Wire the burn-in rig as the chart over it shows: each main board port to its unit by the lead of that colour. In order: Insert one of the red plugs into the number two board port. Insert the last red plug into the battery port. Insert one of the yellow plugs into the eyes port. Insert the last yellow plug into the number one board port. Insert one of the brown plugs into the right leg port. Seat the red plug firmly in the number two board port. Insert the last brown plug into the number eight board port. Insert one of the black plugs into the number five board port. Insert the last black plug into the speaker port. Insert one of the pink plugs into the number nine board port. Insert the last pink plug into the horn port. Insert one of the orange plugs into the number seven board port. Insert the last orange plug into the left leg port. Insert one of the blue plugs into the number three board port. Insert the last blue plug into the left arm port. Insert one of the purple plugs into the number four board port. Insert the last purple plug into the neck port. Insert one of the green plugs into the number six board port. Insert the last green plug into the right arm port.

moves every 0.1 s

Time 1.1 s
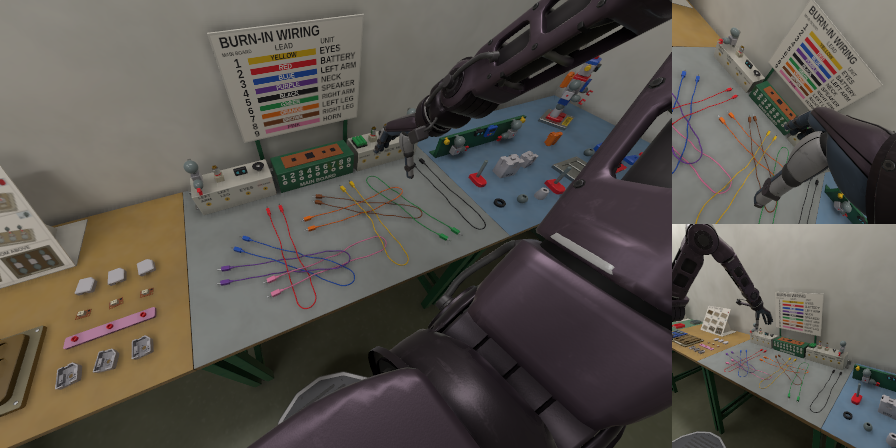C553 R529584355500600500446500584081t513490603i518589604m503590605r489590602l476588586e562493293 E467552

R499500499
hold
Ri501500500r500491501l500498501
Rm501500500r500464495l502480506
Ri502500500m502500500r502447472l505455497
Rr502458456l506449473
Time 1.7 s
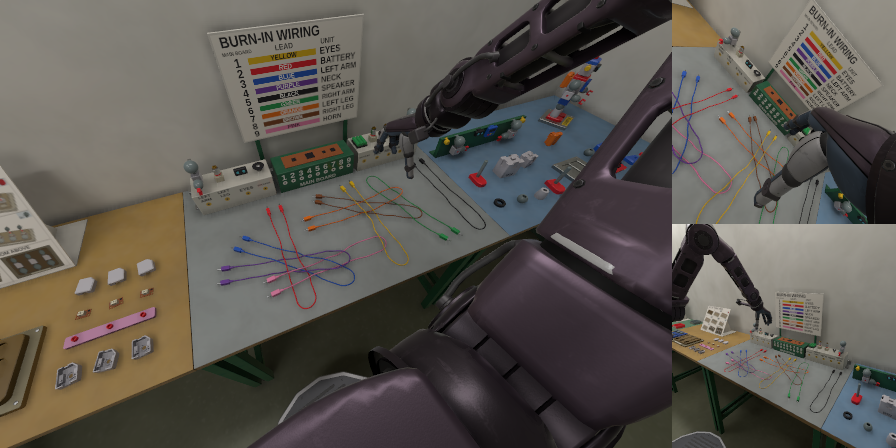C553 R529584355500600500446500584081t513490603i519589604m504590605r490551595l479564591e563493293 E467552

Rr502482464l503470461
Rl501491470
Rl500500489
Rr500501496l501500496
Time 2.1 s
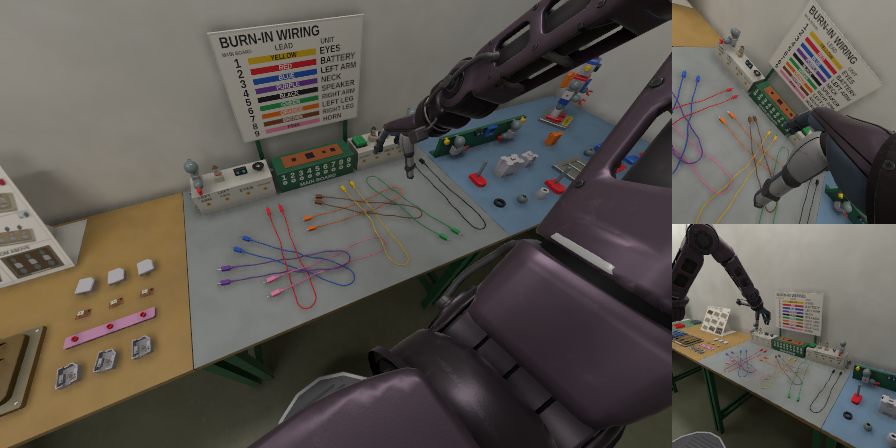C553 R529584355500600500446500584081t513489603i520589604m505590605r491533559l482532553e563493293 E467552

R499496500
R499489500r500500498e501491500
R499481499e501482500
R499476499e501476500
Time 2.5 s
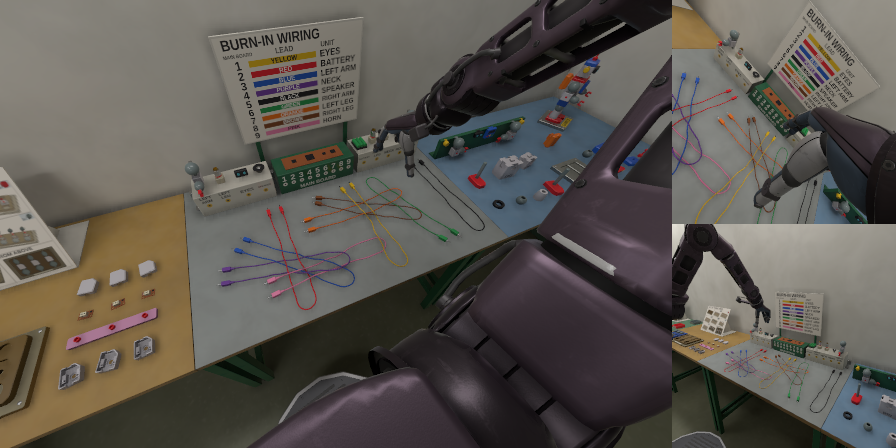C553 R529584355500600500446500584081t513489603i520589604m505590605r492534556l482532551e562493293 E467552

R499476499e501477500
R499481499e501481502
R499489500e502489502
hold
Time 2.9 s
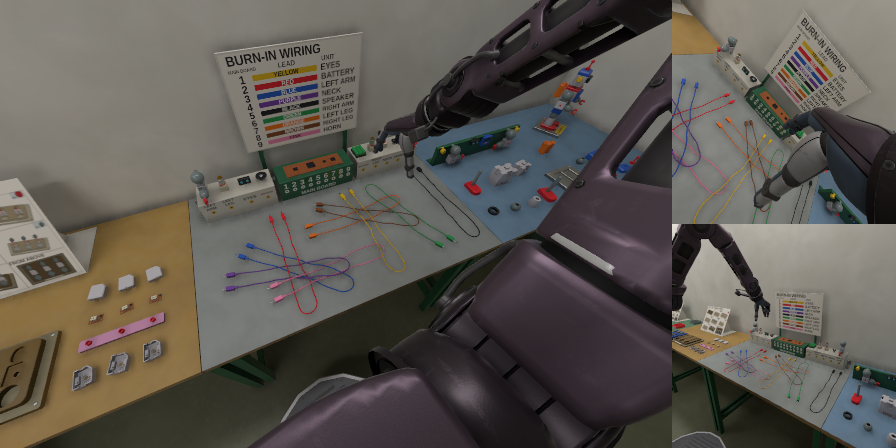C553 R529584355500600500446500584081t513489603i520589604m505590605r492533556l482532551e562493294 E467552

hold
hold
hold
hold
B501499504
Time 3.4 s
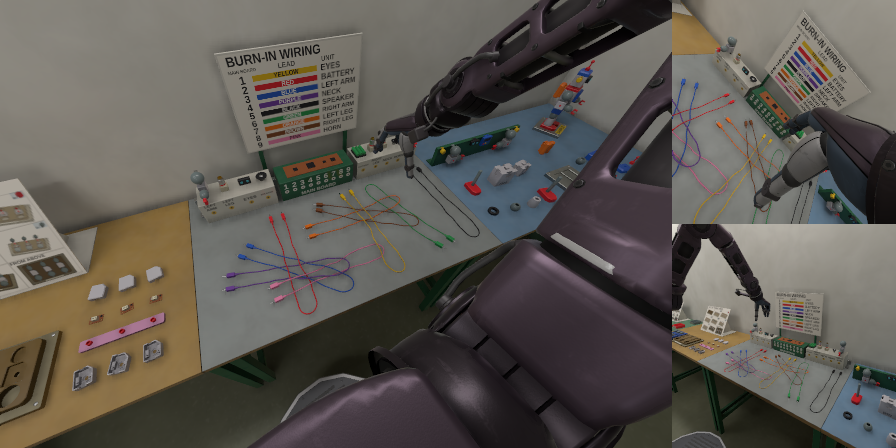C553 R529584355500600500446500584081t513489603i520589604m505590605r492533556l482532551e563493293 E467552

B502498511
B503496521
B505495530
R499500500 B507493539
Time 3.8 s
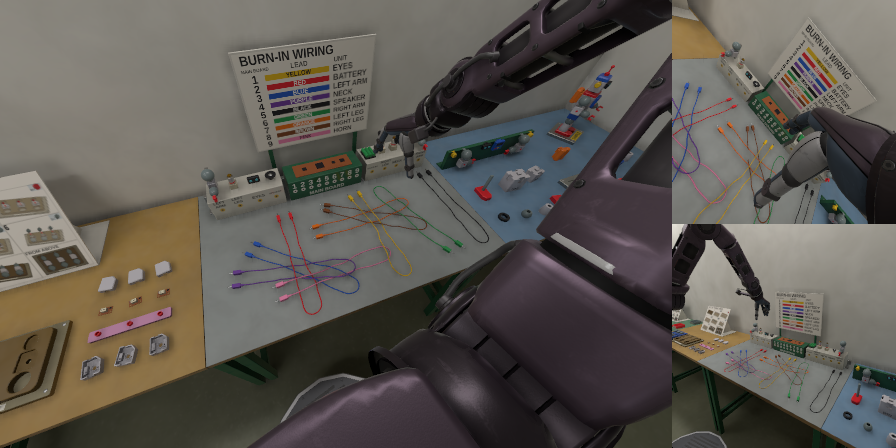C553 R529584355500600500446500584081t513489603i520589604m505590605r492533556l482532551e562494294 E467552

B508492548
B509490555
B510489561
B511489567
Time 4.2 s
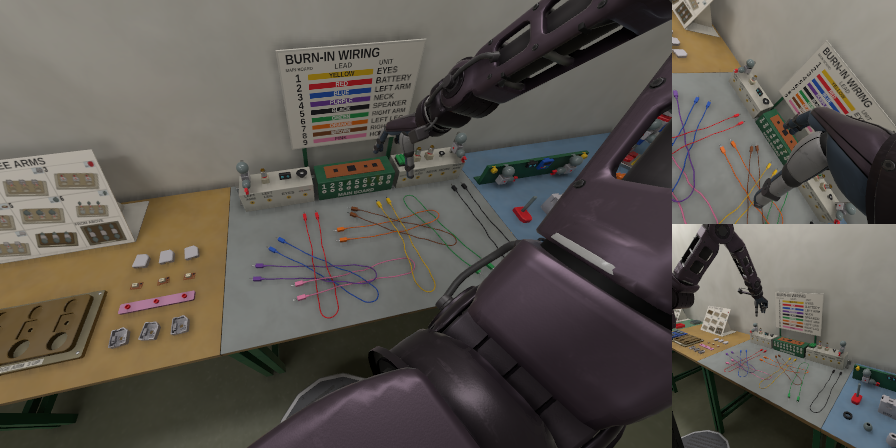C553 R529584355500600500446500584081t513489603i520589604m505590605r492533556l482532551e563494294 E467552

B512488573
B514487577
B514486581
B515486584
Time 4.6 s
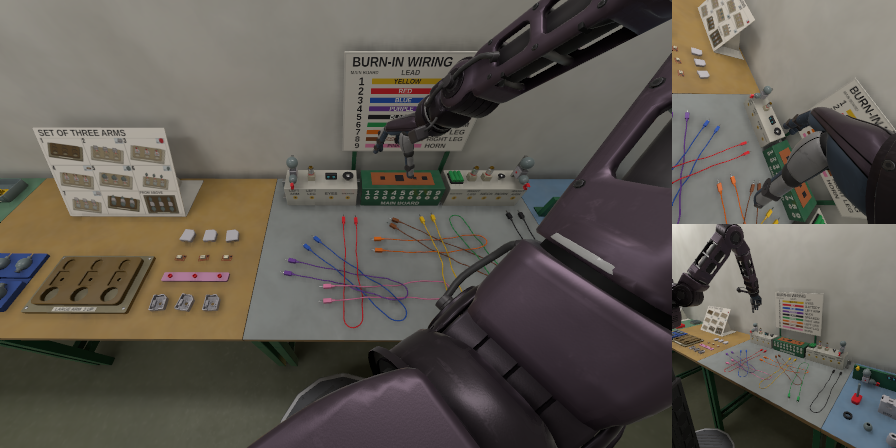C553 R529584355500600500446500584081t513489603i520589604m505590605r492533556l482532551e562493293 E467552

B514486584
B515486585
B514486584
B514486582
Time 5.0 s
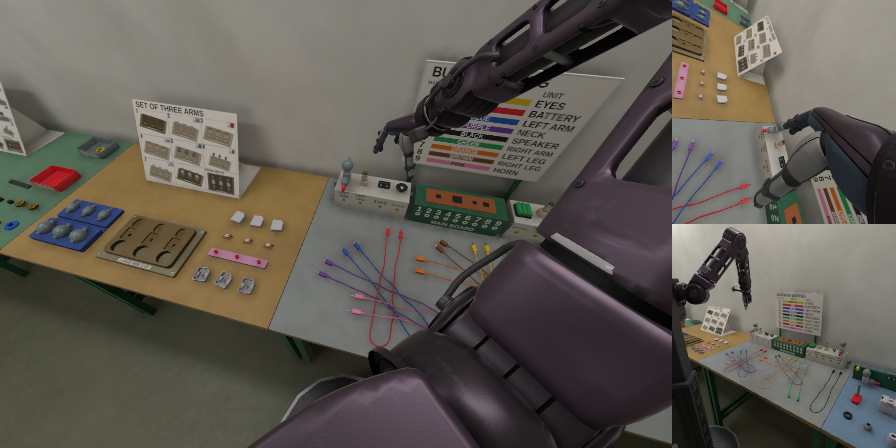C553 R529584355500600500446500584081t513489603i520589604m505590605r492533556l482532551e560493296 E467552

B514486580
B513487576
B512488571
B511489566
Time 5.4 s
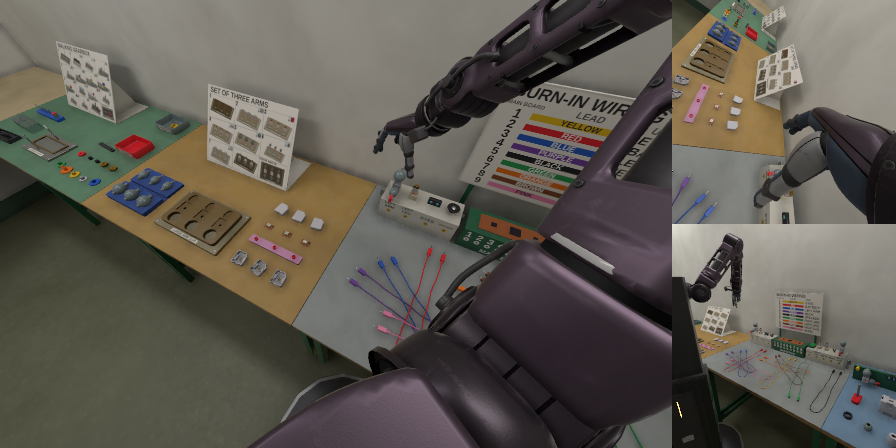C553 R529584354500600500446500584081t513489603i520589604m505590605r492533556l482532551e561493295 E467552

B510489559
B509491551
B507492543
B506494536
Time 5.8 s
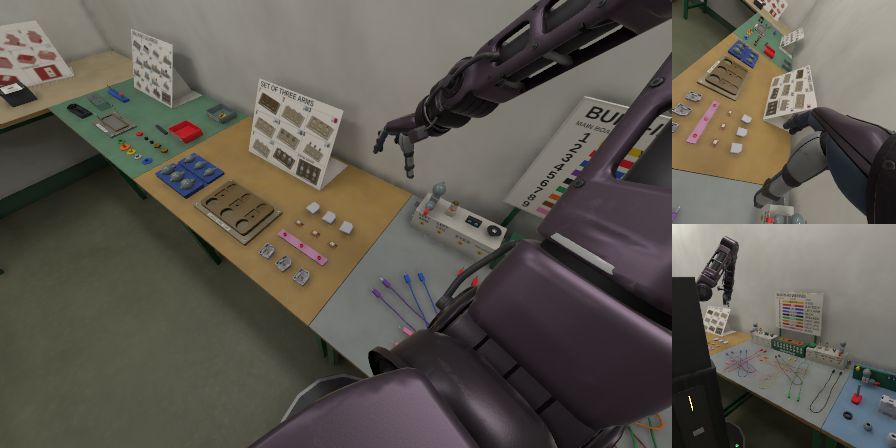C553 R529584355500600500446500584081t513489603i520589604m505590605r492533556l482532551e561493294 E467552

B504495527
B503497517
B501499508
hold
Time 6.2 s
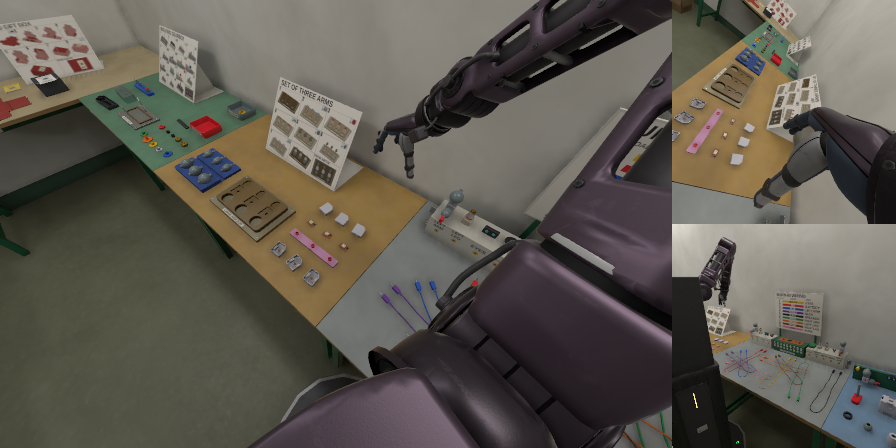C553 R529584355500600500446500584081t513489603i520589604m505590605r492533556l482532551e562493293 E467552

hold
hold
hold
hold
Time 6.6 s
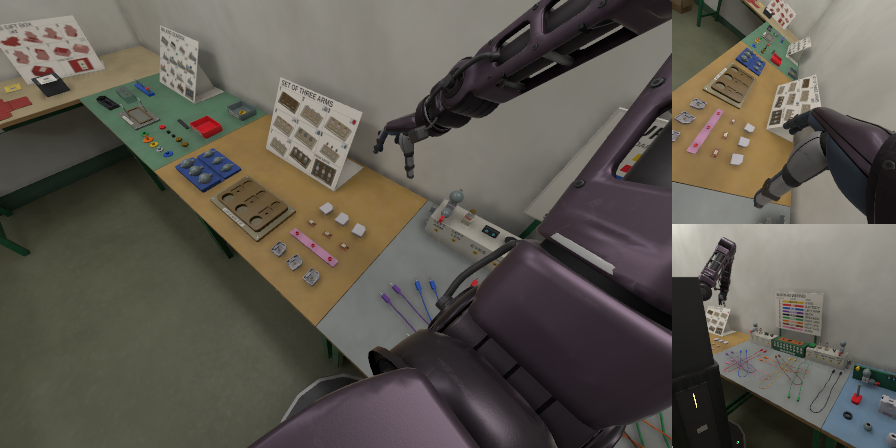C553 R529584355500600500446500584081t513489603i520589604m505590605r492533556l482532551e563493293 E467552

hold
hold
E494499
E473494
E442486
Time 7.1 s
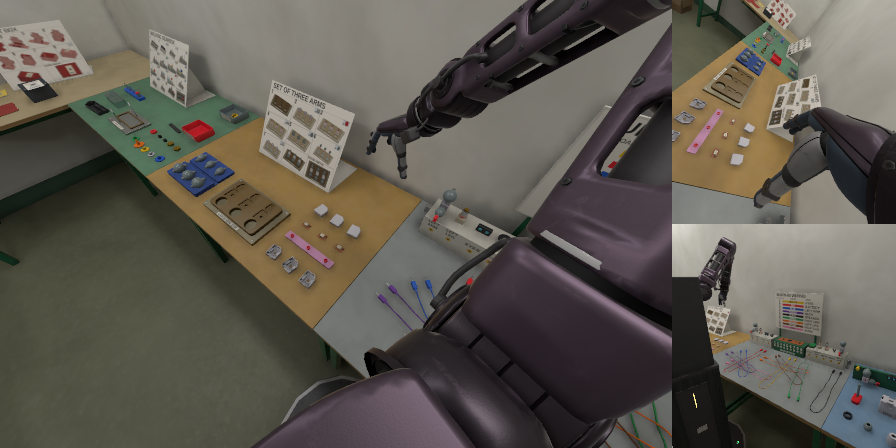C552 R522584356500600500442500581081t513489603i520589604m505590605r492533556l482532551e559494297 E464552

E415480
E405477
E419481
E449488
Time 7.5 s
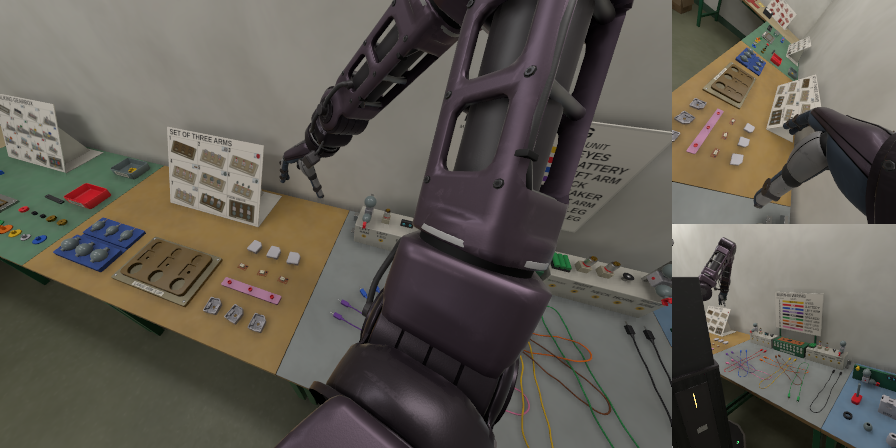C547 R476586355500600500417500555081t513489603i520589604m505590605r492533556l482532551e532495313 E443547

hold
hold
hold
hold
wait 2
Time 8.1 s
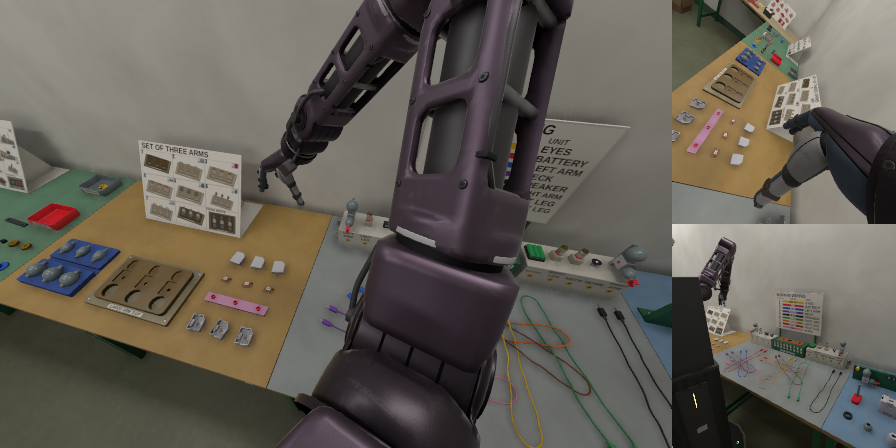C546 R470586354500600500414500551081t513489603i520589604m505590605r492533556l482532551e527496314 E440546

R503505494501492497500t500508501i500490501m500492500
R507510489502484493500t500512501i500485501m500488500
R512516484504475490500t500514501i500487500m500488500
R515518481505470489500t500512500i500489500m500488500
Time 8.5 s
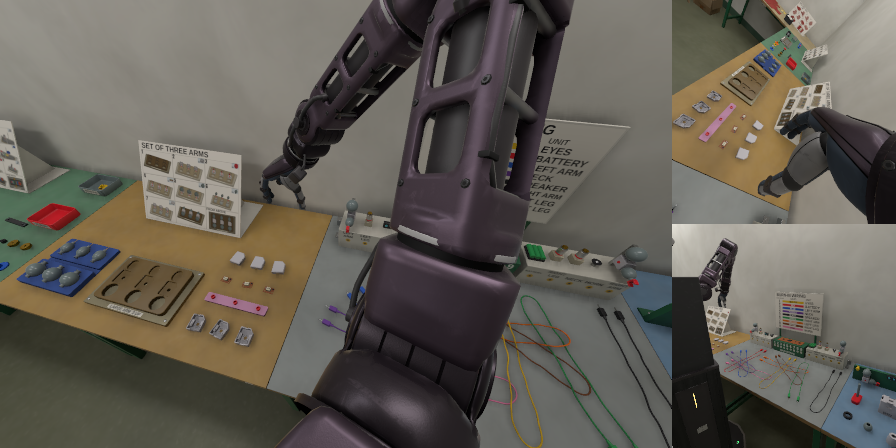C546 R472590351507600503406506535063t513501605i520575605m505578605r492533556l482532551e529497316 E440546

R516520480506467489500t500512500i500488500m500488500
R517520481507466490500t500513500i500488500m500488500
R518521482508466491500t500512500i500493500m500488500
R519521483508466493500t500505500i500495500m500495500
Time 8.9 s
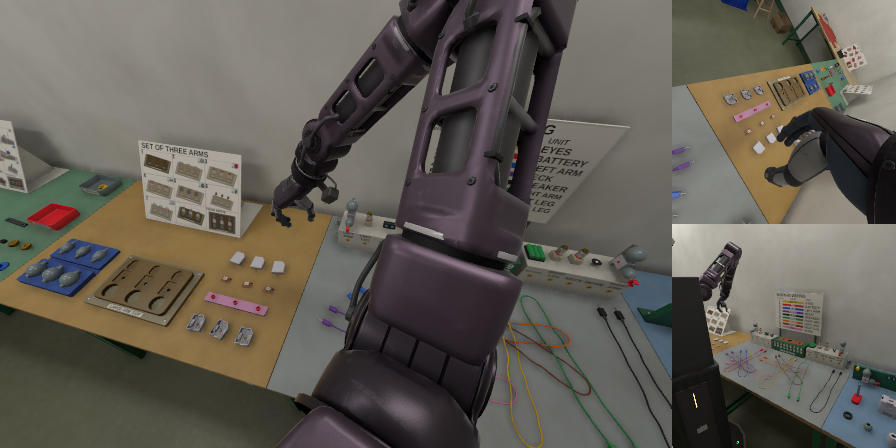C546 R479598344516597518402518491034t513516605i520562605m505563605r492533556l482532551e534502319 E440546

R520521484507465494500t500503500m500495500
R521521485506465495500t500503499i500497499m500498499l500500499e526524510
R522521488506465497500t501514497i499493499m500492498r500500498l500500498e529527509
R523522490505465498500t500505499i500497499m500497499r500500499l500500499e530529507
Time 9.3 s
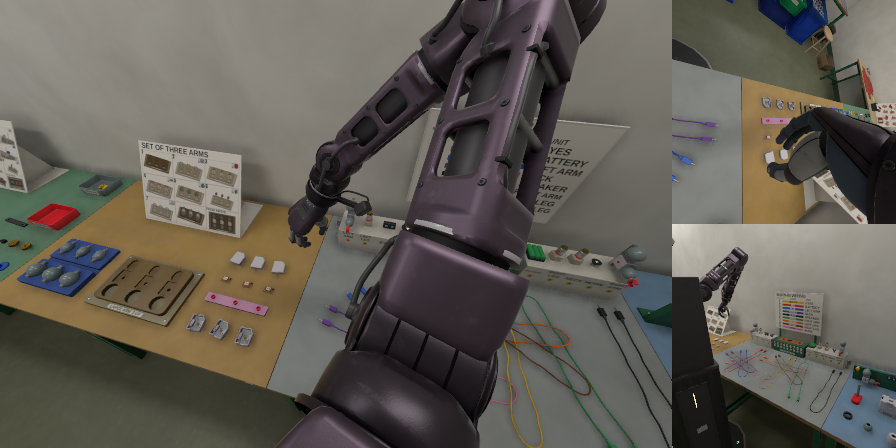C546 R488606339510594533418526450022t513523604i520557605m505558604r492533555l482533550e543510322 E440546

R524522492504465498500t501511497i500495499m500494498r500500498l500501498e529530505
R524522493504465499500t499493501i501504501m500503501r500500501l500500501
R524522495503465499500
R525522496502465499500t499492502
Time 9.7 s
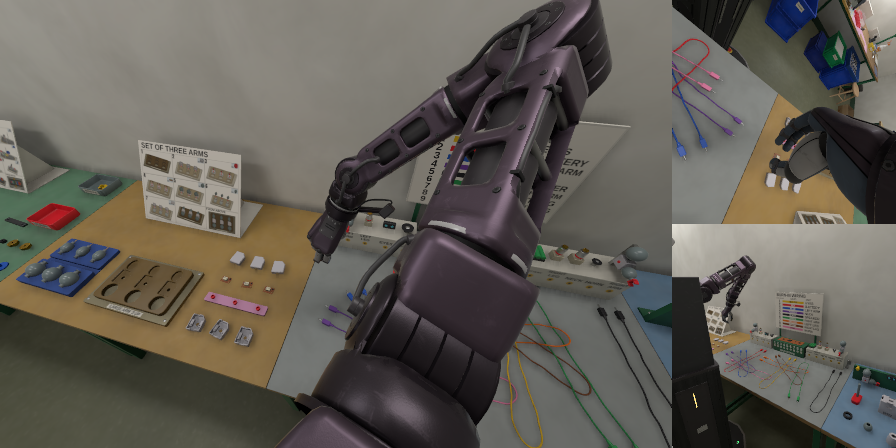C546 R496615337493592539450530419021t513523603i520557605m505557605r492533555l482533550e553520323 E440546

R525522499501465499500
R525522500500465499500
R526522502500465498500
R526522503500466497500
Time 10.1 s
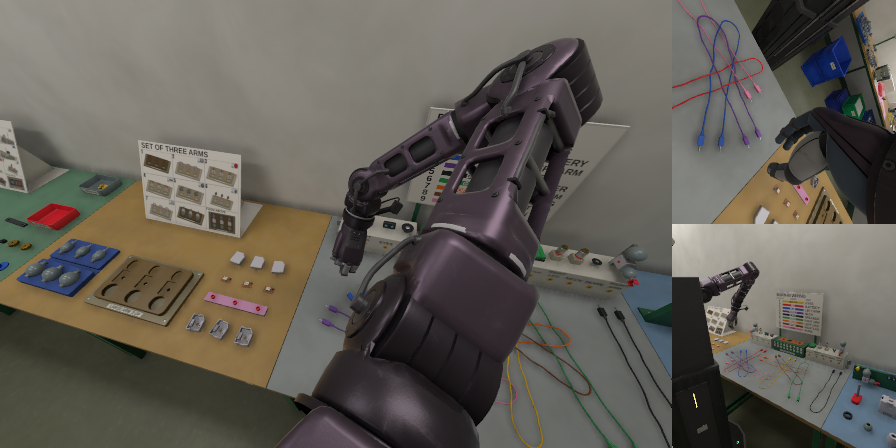C546 R505622337478592533487531406026t512520604i520558605m505558605r492533556l482533550e557528325 E440546

R527522504499466496500
R527522506498466495500
R527522508498467494500
R528523510499468493500
